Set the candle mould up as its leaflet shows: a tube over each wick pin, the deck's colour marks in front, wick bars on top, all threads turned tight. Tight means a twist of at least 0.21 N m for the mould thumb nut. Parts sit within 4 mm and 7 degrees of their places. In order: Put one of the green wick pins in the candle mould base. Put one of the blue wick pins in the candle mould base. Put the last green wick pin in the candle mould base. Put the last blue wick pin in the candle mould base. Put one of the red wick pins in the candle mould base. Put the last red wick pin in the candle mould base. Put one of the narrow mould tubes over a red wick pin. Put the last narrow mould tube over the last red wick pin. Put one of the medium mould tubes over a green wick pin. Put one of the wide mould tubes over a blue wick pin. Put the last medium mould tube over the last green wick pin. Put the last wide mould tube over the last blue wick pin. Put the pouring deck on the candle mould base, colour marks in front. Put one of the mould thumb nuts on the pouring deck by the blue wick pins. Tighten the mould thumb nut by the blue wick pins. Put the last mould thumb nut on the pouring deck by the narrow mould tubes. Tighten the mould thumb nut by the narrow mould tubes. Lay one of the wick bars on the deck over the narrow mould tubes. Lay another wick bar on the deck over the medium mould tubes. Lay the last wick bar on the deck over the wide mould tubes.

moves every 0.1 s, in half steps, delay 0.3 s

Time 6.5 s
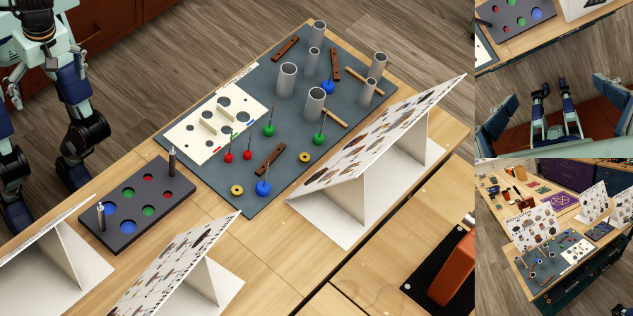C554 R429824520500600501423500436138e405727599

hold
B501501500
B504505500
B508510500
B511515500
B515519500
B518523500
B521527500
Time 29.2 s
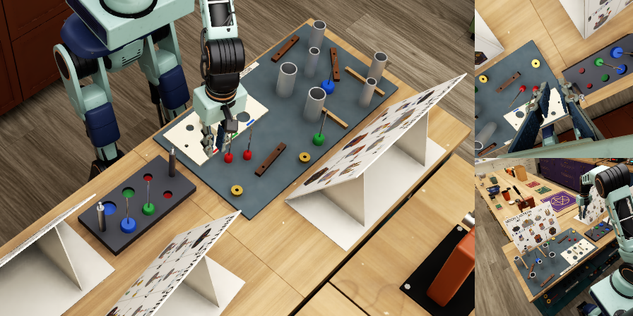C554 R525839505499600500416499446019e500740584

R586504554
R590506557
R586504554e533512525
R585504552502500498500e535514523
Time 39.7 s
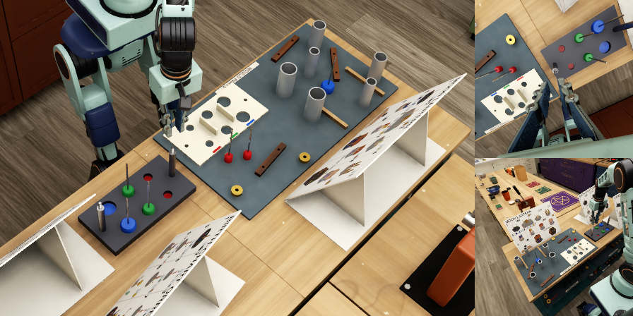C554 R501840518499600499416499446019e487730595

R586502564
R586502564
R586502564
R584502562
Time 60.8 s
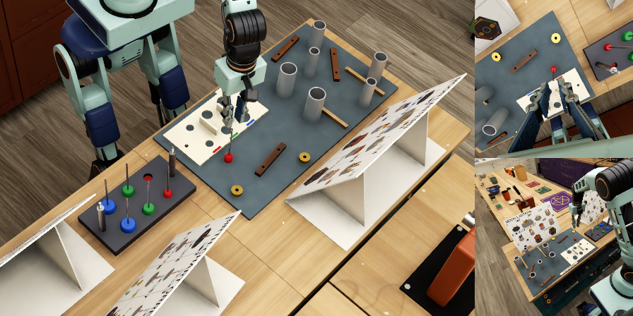C554 R529843525500600501416500446019e500735597

R500552500e520518485
R500540500e514512488
R498524500e508508492
R498514500
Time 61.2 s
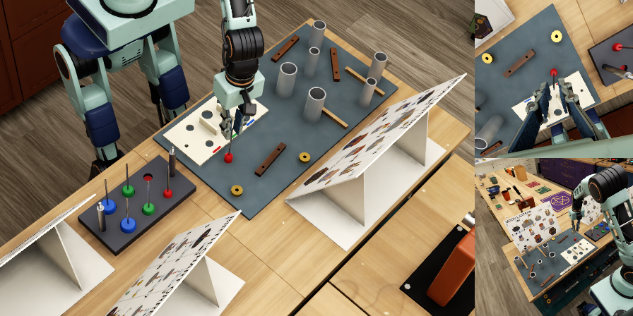C554 R530856525499600501416500446019e506739594

R500506500
hold
hold
R500498500500500500481
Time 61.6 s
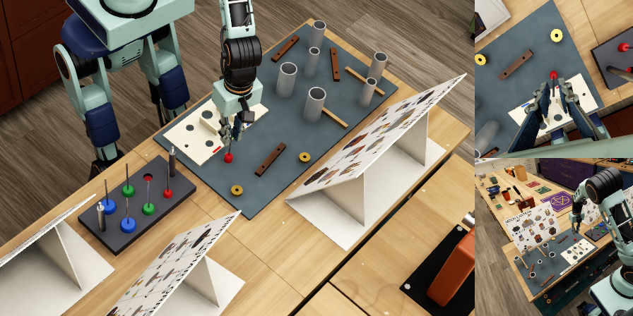C554 R530859525499600501416500446019e507740593

R500500500
hold
hold
hold
hold
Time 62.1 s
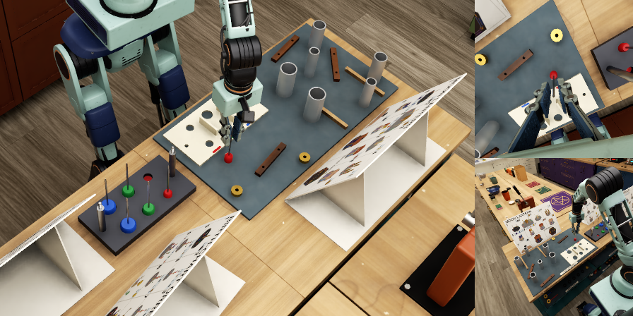C554 R530859525499600501416500446007e507740593

R500496500
R500478500
R500458500
R500450500
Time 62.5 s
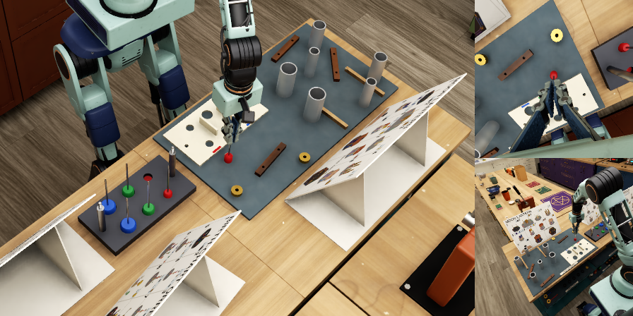C554 R530859525499600501416500446003e507740593

R500458500
R502476500
R500490500
hold
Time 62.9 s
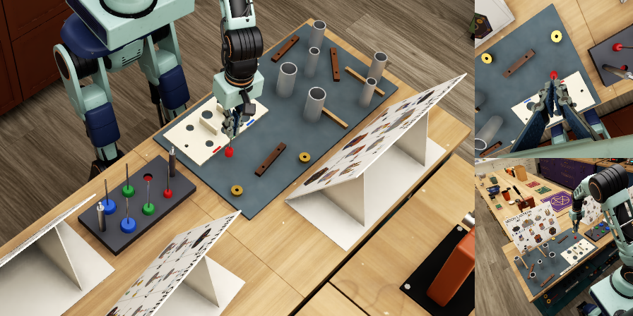C554 R530851525500600500416500446002e503737596

hold
R484486494
R464468487
R445448478
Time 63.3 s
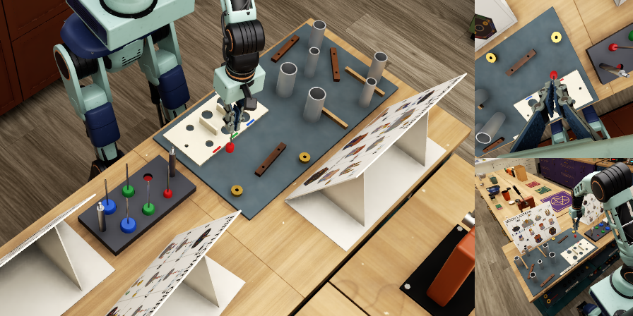C554 R530848525499600501416500446002e503736596

R431436474
R427432472
R423432472
R417438470
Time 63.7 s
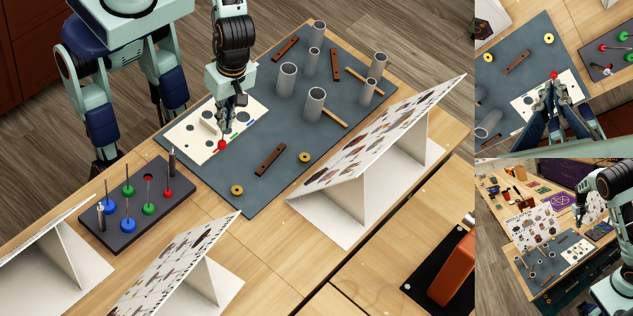C554 R521840522500600500416500446002e495732597

R415452468
R419484468e488500486
R423518470e499508478
R437558476
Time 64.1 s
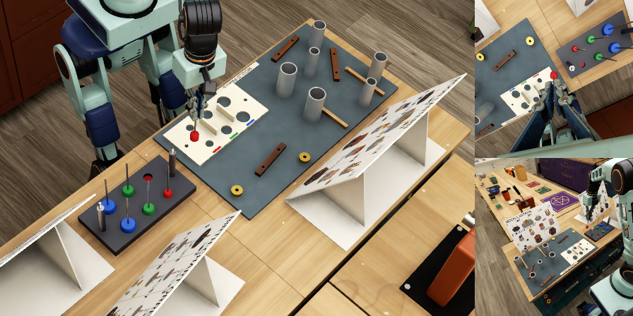C554 R503826516500600501416501446002e487729596

R451584481498500502500
R464596487
R476588491
R482572495
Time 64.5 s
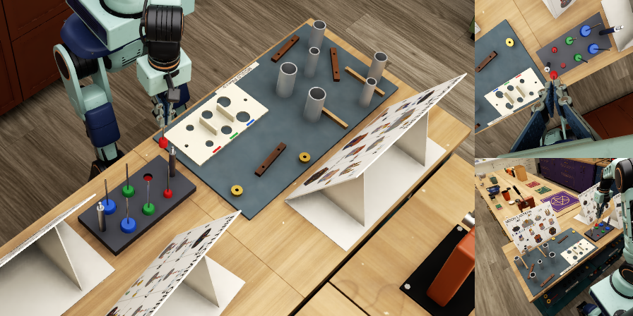C554 R488833510500600501416501446002e488732589

R488550496
R494526500
hold
hold
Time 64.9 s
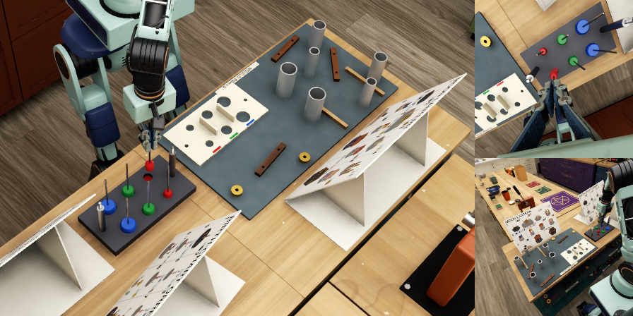C554 R483850508499600501416500446002e490737582

hold
R500512500
R500524500
R500526500
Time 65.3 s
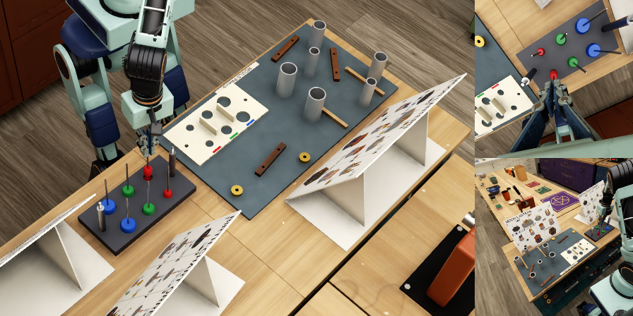C554 R483853508500600500416500446002e490737582

R500520500
R500516500
R500514500
hold
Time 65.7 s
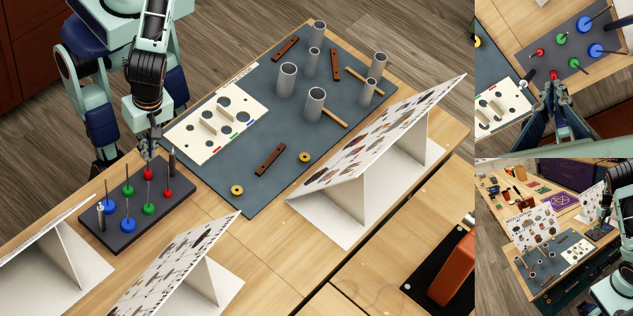C554 R483857508499600500416500446002e491738579

hold
R500502502500500500510
R500502500500500500508
hold
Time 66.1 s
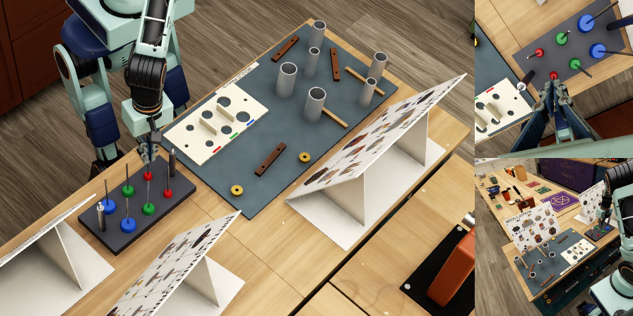C554 R483859508500600500416500446002e491739579

hold
R500496500
R500476500
R500454500500500500529e497486522
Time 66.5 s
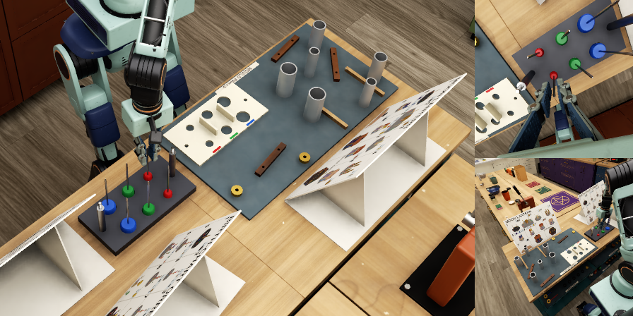C554 R483859508500600500416500446014e491739578

R504434504
R512424510
R525434525
R545452541
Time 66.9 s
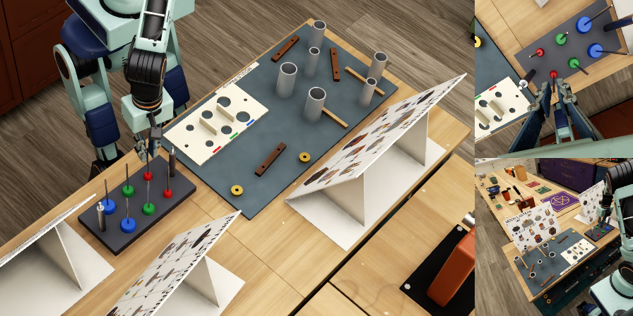C554 R483852508500600500416500446019e490736583

R562478556
R574494566
R576504570
R578506570
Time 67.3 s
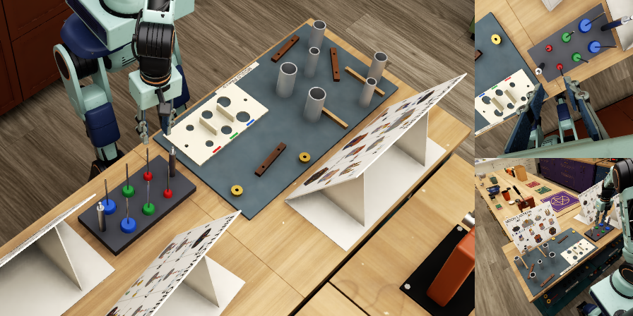C554 R490840515500600500416500446043e487730594

R578506570
R576508570502500498500
R574508570
R576508570e507496528
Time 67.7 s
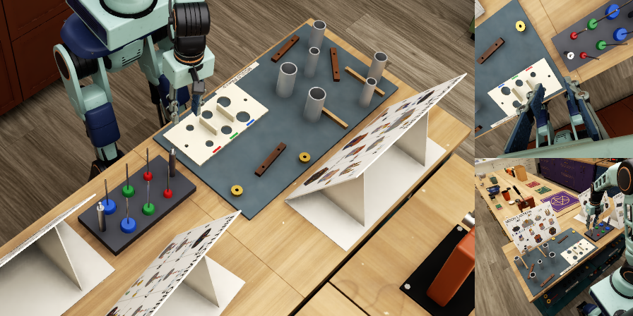C554 R506841530499600500416499446043e486727604

R578508570
R580508572
R576508570
R578508572
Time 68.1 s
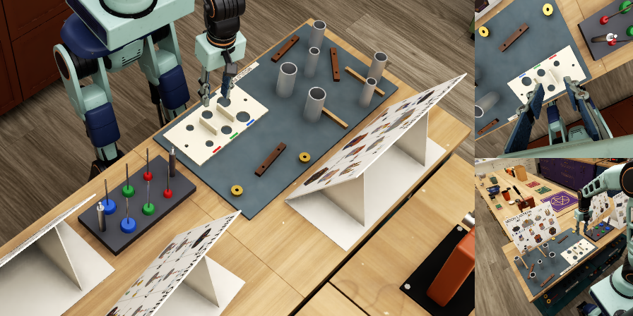C554 R523842545499600500416499446043e487726610

R578508572
R576506572502500498500
R574506570
R574508570
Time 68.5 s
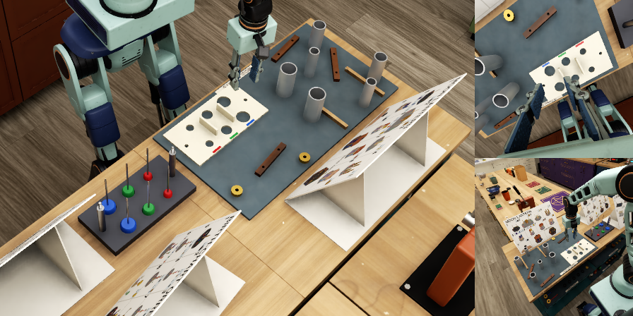C554 R540844561499600500416499446043e490727615

R578508572
R578508570e541518527
R576508568
R576510570502500498500
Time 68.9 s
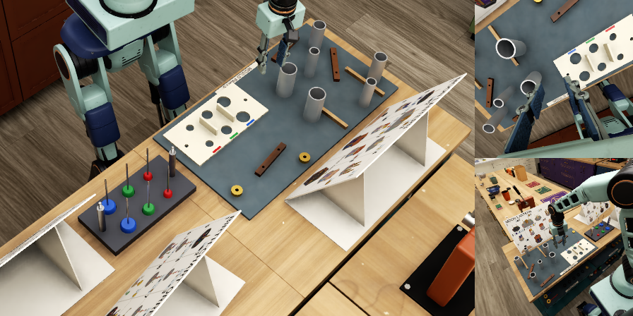C554 R556846577499600500416499446043e497729619

R572512568
R564514562
R551512547
R535508533
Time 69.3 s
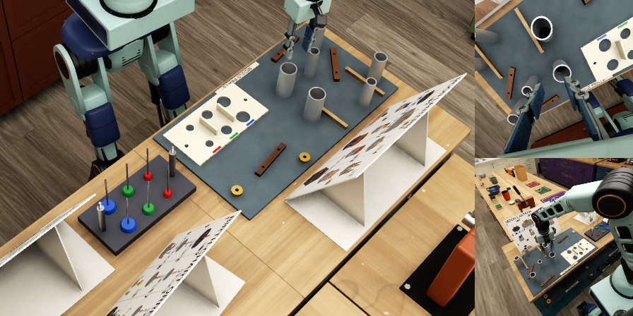C554 R573847592499600501416500446043e507734624

R520504517
hold
R500500500
hold
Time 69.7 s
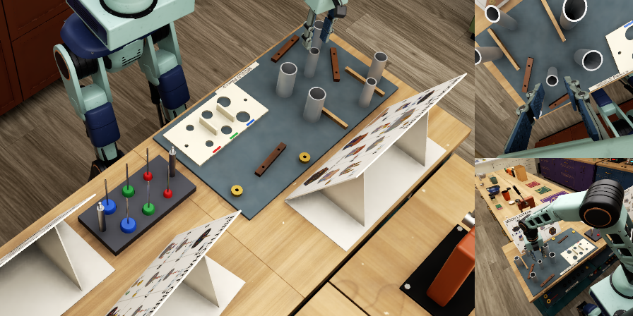C554 R583850601499600501416500446043e512738627

R500502500
R498516498
R494534494
R496550494
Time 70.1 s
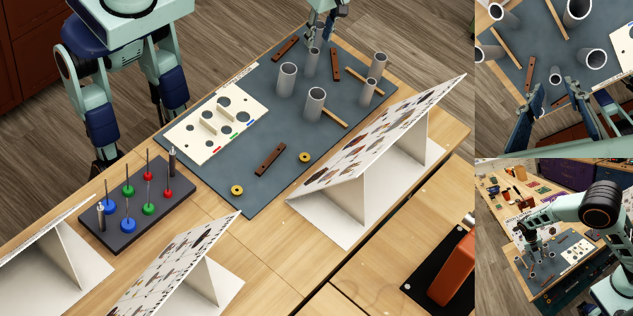C554 R583850601500600501416500446043e512737627

R498554496
R500546498
R500534500
R500520502
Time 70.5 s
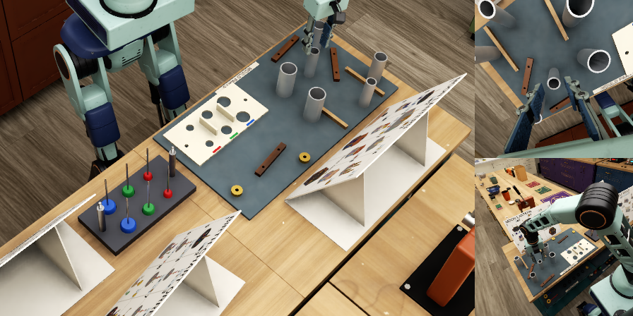C554 R582858600500600501416500446043e516740626

R500512500
hold
hold
R500500500500500500479
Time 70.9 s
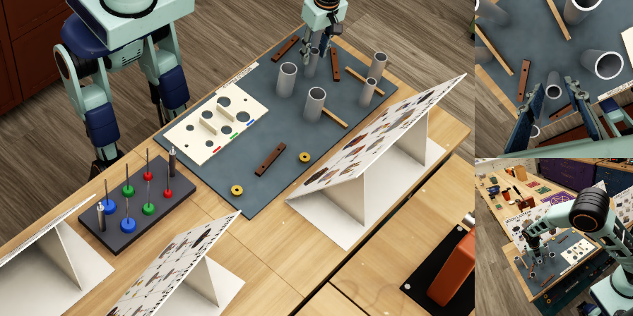C554 R582864600500600501416500446043e518742626

hold
hold
hold
hold
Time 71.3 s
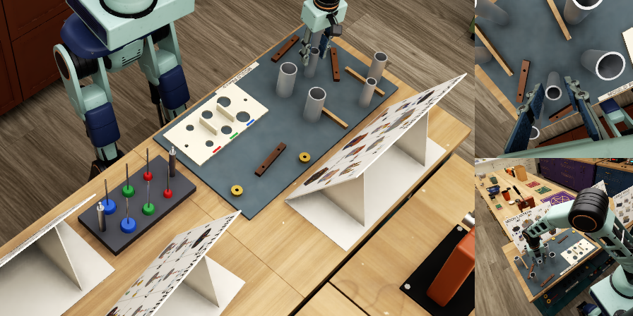C554 R582865600500600501416500446037e518742626

hold
R500496500500500500494
R500478500e492494510
R500458500
R500450502
R498456500
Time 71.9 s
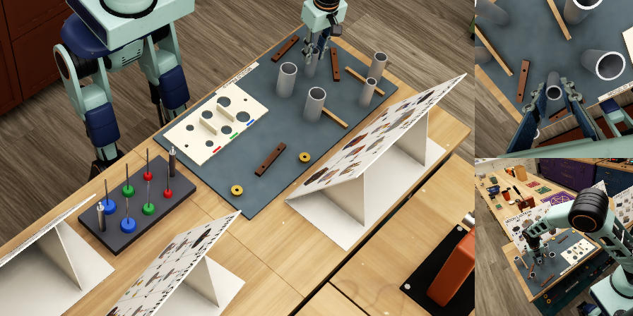C554 R582864600500600501416500446027e517742627

R500476500
R500492500
hold
hold
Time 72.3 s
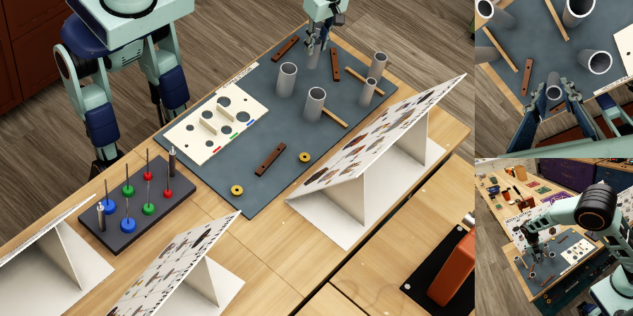C554 R582854600500600501416500446027e513739627

R492482490
R483462477
R471440465
R463432457
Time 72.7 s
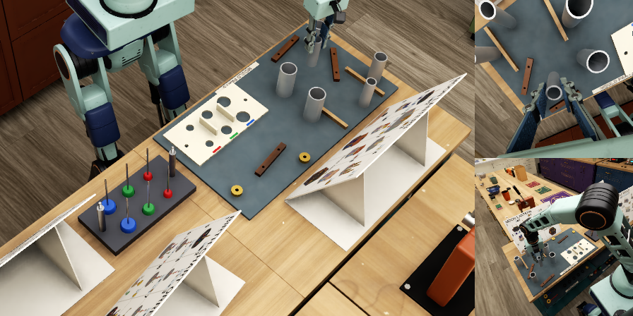C554 R582853599500600501416500446027e513738627

R452436445
R444450434500500502500
R440468426
R436482424
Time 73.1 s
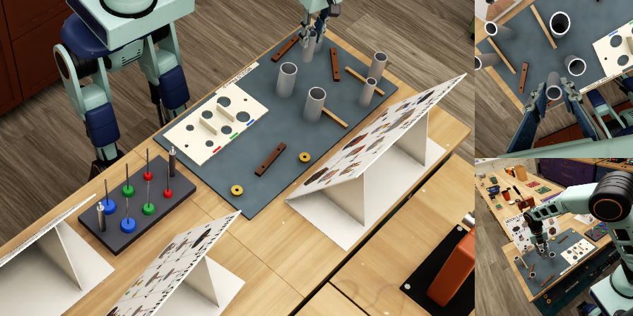C554 R574839590500600501416501446027e502732623

R434490422
R434492422
R434492420
R434494420
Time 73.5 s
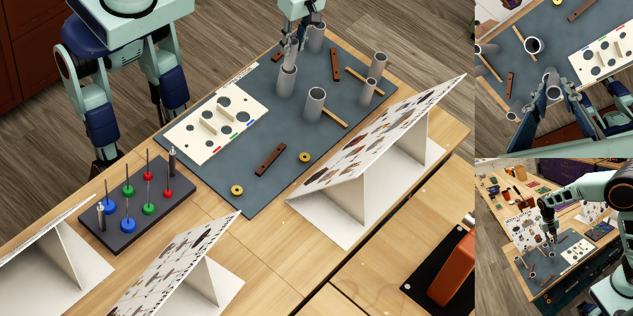C554 R560834574500600501416501446027e494728618

R434494422e490498486
R432494420498500502500
R434494422
R434492420
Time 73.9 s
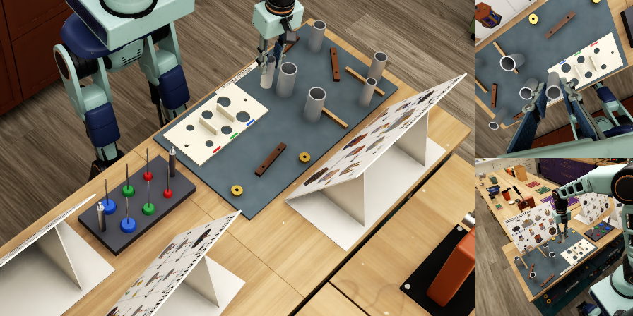C554 R545833556500600502416501446027e491727613

R432492420
R434494422
R434494422
R434494422
